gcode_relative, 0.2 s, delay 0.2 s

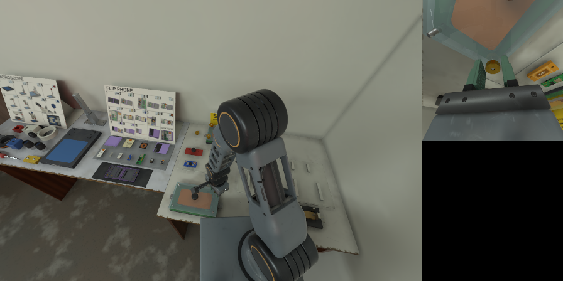R 321 128 861, -1 -1 -100, 83 56 -1, 33. Base. Camera 17 164 1583, 64 -2 -77, -4 -100 0

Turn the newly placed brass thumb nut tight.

G91 G1 X0.0 Y0.0 Z0.0 A0.0 B0.0 C25.8 S32.5
